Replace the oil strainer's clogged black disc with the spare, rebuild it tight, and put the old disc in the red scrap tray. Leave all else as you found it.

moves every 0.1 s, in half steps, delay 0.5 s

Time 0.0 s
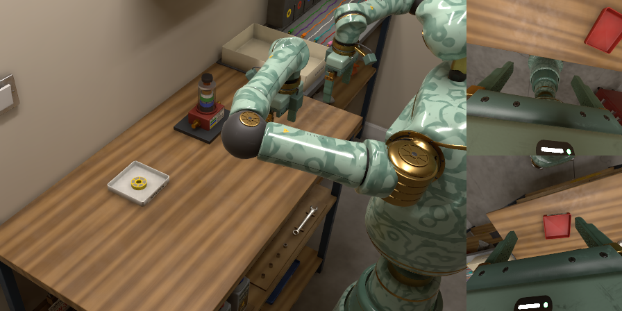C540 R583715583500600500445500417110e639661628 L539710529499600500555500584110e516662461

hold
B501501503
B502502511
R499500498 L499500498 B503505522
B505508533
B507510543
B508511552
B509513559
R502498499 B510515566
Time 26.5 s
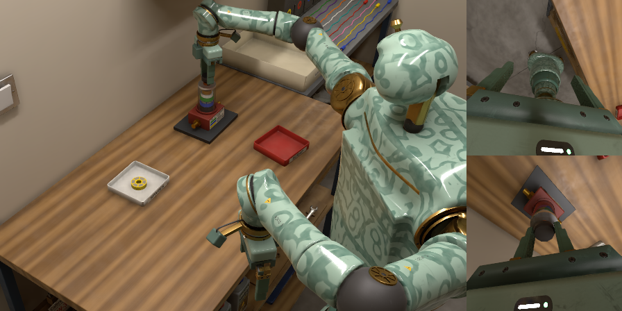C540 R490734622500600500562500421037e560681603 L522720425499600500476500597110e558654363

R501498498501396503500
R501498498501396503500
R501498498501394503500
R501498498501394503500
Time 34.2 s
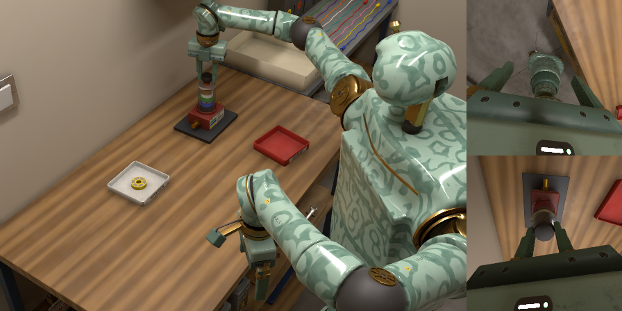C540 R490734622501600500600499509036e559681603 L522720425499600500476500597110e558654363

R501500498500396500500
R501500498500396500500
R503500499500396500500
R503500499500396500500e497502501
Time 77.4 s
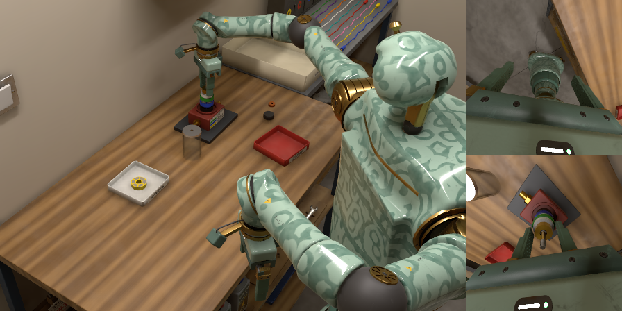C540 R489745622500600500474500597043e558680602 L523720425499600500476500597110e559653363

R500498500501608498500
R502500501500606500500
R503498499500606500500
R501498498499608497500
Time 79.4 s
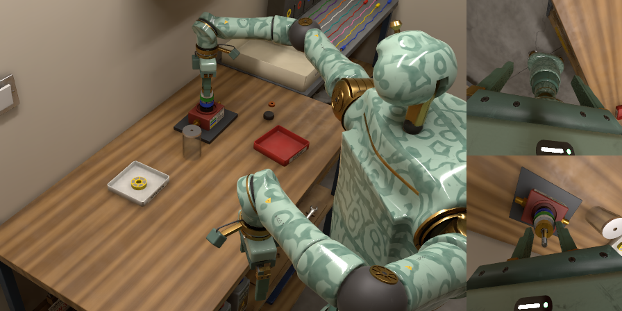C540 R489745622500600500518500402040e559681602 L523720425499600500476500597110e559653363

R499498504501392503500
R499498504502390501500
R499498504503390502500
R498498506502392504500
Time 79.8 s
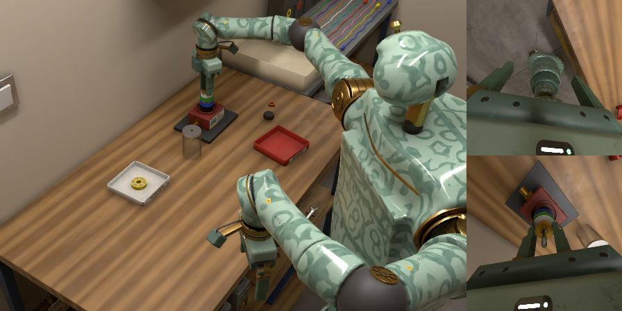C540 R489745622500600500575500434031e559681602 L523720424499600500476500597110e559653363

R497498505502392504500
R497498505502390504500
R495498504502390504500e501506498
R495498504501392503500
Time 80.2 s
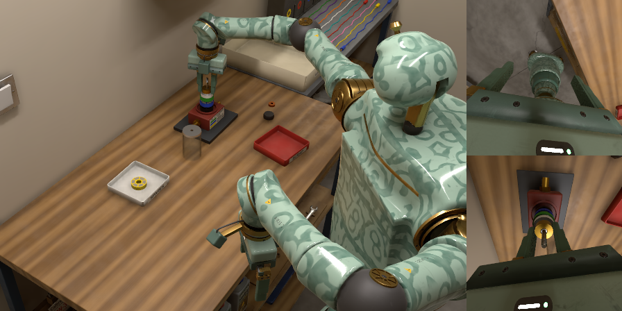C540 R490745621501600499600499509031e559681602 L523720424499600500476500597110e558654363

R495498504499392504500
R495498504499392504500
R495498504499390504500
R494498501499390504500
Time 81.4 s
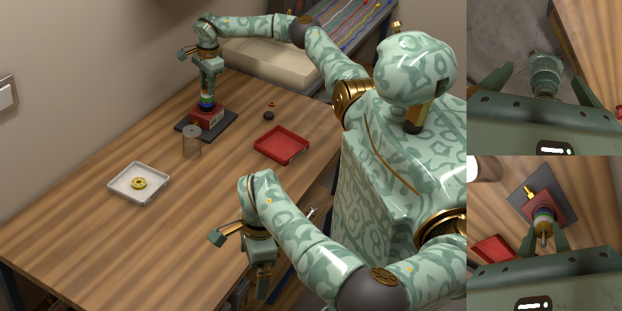C540 R490745622501600500423500564031e558679602 L523720425499600500476500597110e558654363

R499498502499436502500
hold
hold
hold
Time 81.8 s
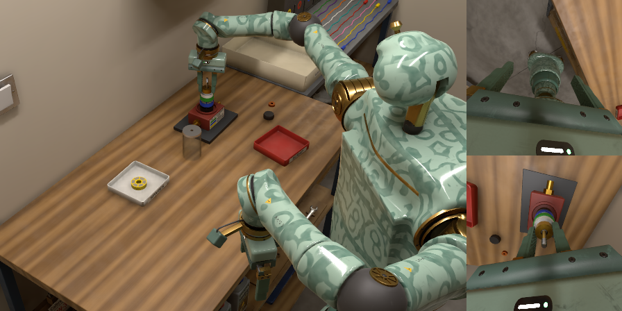C540 R490744622500600500403500478029e558676602 L523720425499600500476500597110e558654363

R497498501500516500513
R497498501500538500500
R499498502499568502500
R500500500500594500500e505514503
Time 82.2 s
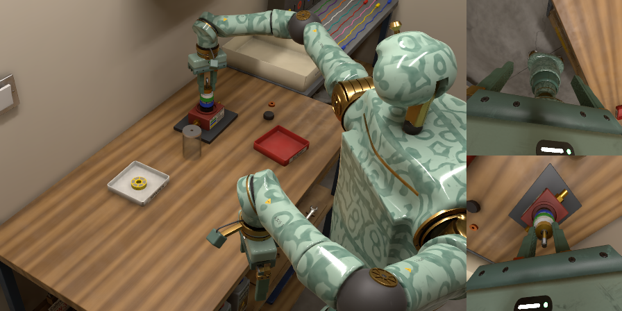C540 R490744622501600500413500451029e557676602 L523720424499600500476500597110e558654363

R501500498500606500500
R501500498498608499500
R500498500498608499500
R502500501499606497500
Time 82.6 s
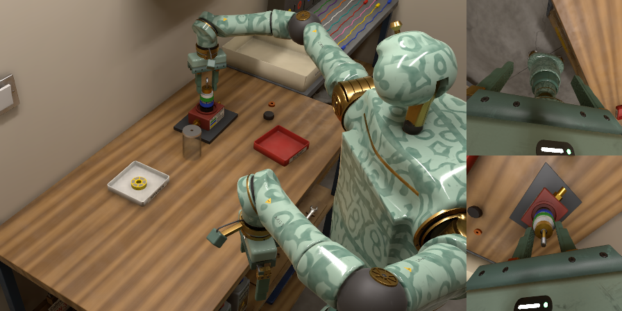C540 R489744622500600500405500470042e557676602 L523720425499600500476500597110e558654363

R500500500501606498500
R500500500500608500500
R500498500500608500500
R500498500498606499500
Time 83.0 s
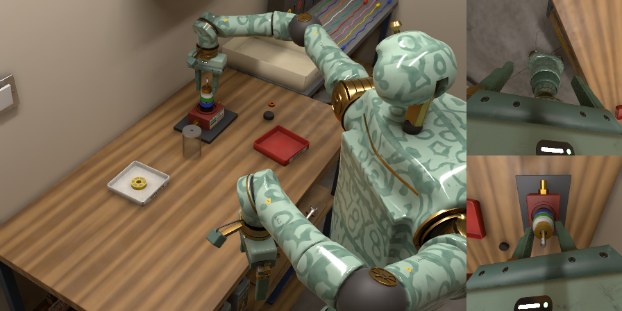C540 R489744622500600500412500547042e558678602 L523720425499600500476500597110e558654363

R501500498498606499500
R501498498499608497500
R500498500501608498500
R502500501501606498500
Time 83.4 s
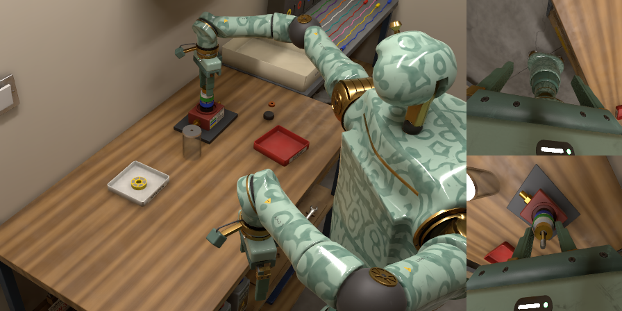C540 R489744622500600500474500597042e558679602 L523720425499600500476500597110e558654363

R501498498498606499500
R501500498498608499500
R500500500500608500500
R502498501501608498500
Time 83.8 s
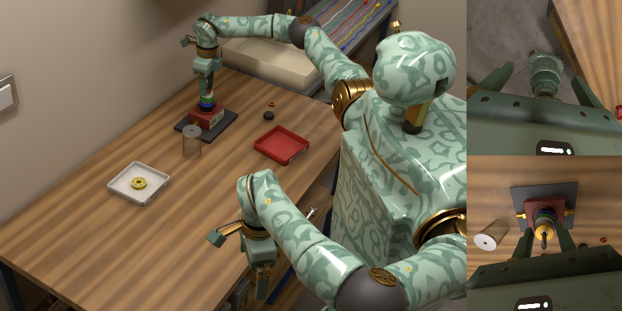C540 R489744622500600500561500579042e558680602 L523720425499600500476500597110e558654363

R503498499499606497500
R501500498498606499500
R500500500498606499500
R500498500498608499500
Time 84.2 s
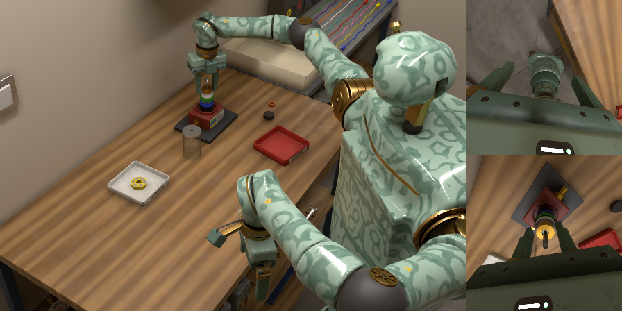C540 R489745622500600500598500520042e558681602 L523720425499600500476500597110e558654363

R500498500500608500500
R502498501501600498500
R503498499499562497500
hold
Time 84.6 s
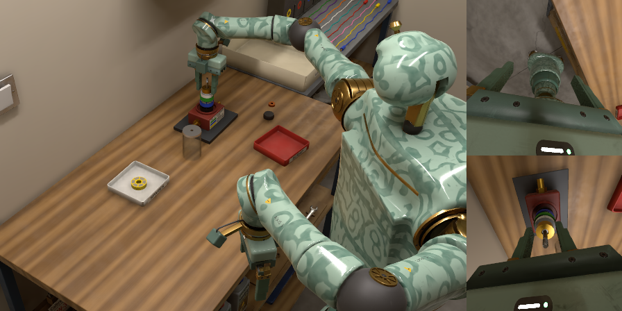C540 R489745622500600500575500434042e558682602 L523720425499600500476500597110e558654363

R501500498500502500500
hold
hold
R500498500499484502475
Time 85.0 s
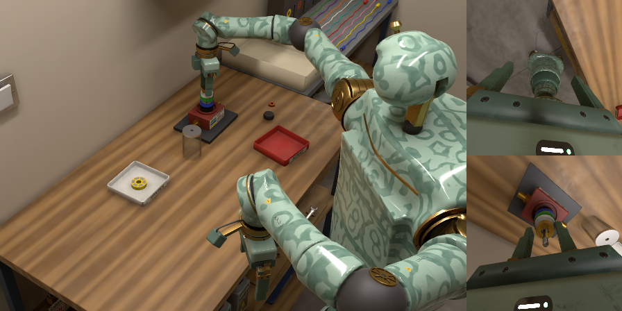C540 R489744622500600500520500402042e558682602 L523720425499600500476500597110e558654363

R500498500499462502500
R502498501502432501500
R501498503502406501500
R501498503502394501500
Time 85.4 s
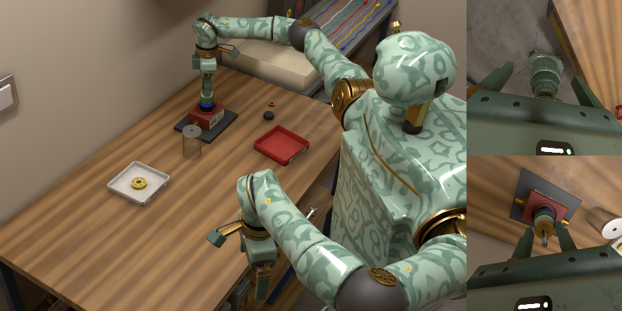C540 R489744622500600500516500401042e558682602 L523720425499600500476500597110e558654363

R501498503501392503500e502504501 Le500500500
R499498504501392503500
R499498504502392504500
R499498504502394504500
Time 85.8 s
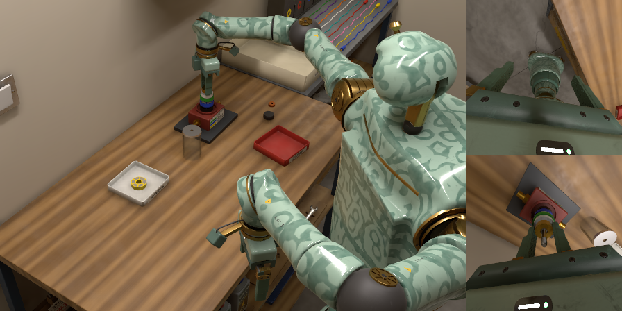C540 R489744622500600500552500415031e558681602 L523720424499600500476500597110e558654363

R497498505503392502500
R497498505502392504500
R497498505502392504500
R497498505502392504500
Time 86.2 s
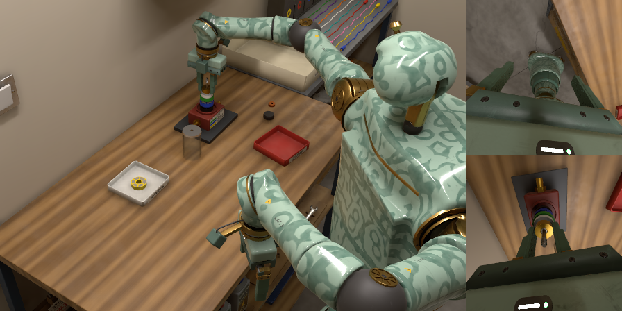C540 R490744622501600499598499480031e559682603 L523720424499600500476500597110e558654363

R495498504501392503500
R495498504501392503500
R495498504499392504500
R496498502499392504500
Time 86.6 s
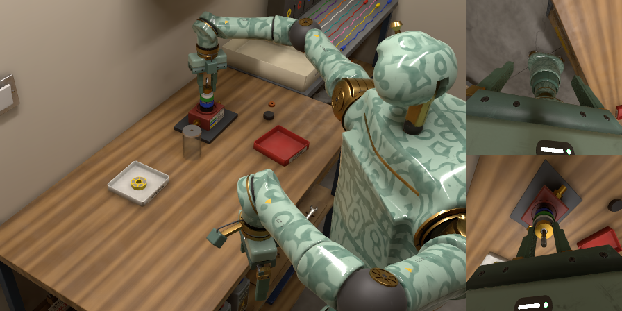C540 R490744622501600500576500565031e559681603 L523720424499600500476500597110e558654363

R499498502501394503500
R499498502501394503500
R499498502501392503500
R499498502501392503500
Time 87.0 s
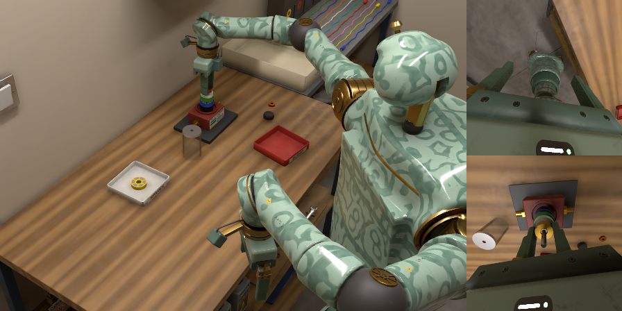C540 R490744622501600500514500599030e558681602 L523720425499600500476500597110e558654363

R498498503501392503500
R498498503501392503500
R498498503501392503500
R498498503501394503500
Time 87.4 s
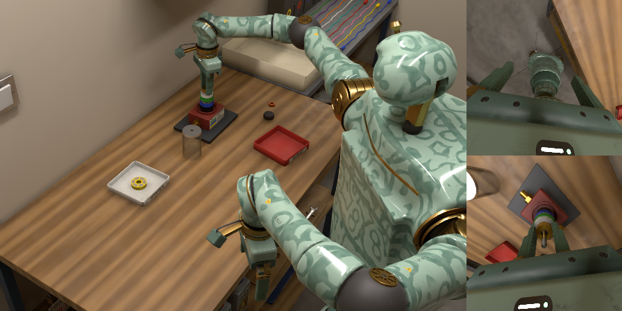C540 R490744622501600500437500578029e558679602 L523720424499600500476500597110e558654363

R498498503501400503500
R498496503501438503500
R498492503502478501500
hold
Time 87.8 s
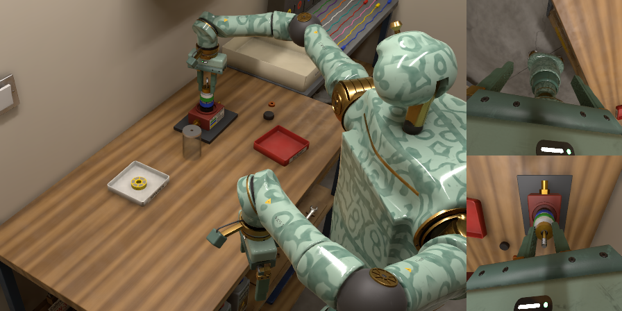C540 R490744622501600500400501507029e558676602 L523720424499600500476500597110e558654363

R498494503
hold
hold
R498474503
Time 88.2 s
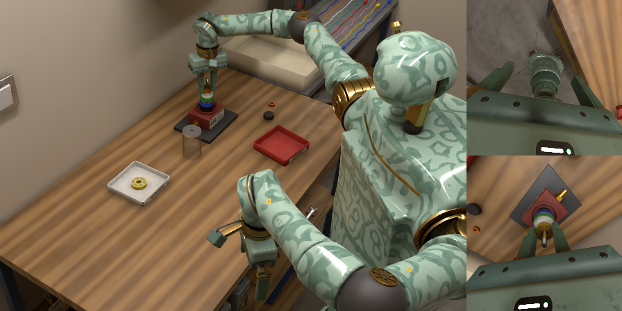C540 R490744622501600500413500451029e557675602 L523720424499600500476500597110e558654363

R498452503
R498438503e505470496
R503436502500502500500
R513444509500508500500
R528464519500516500500
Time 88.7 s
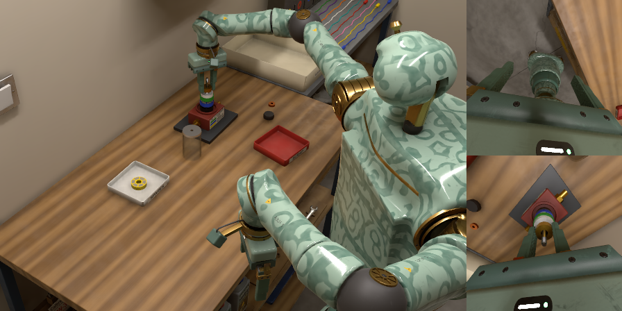C540 R490743622501600500413500450029e557674601 L523720425499600500476500597110e558654363

R548500532500522500500
R562532544500526500500
R565554546500528500500
R565566544501530498500
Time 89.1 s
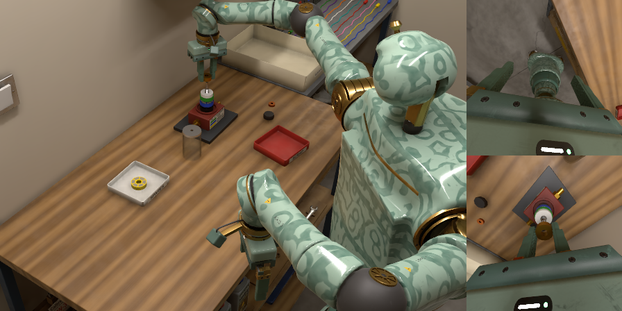C540 R490729623500600500412500453029e559667601 L522720425499600500476500597110e558654363

R562570544501530498500
R559574542500528500500
R555578540500528500500
R553580536501530498500
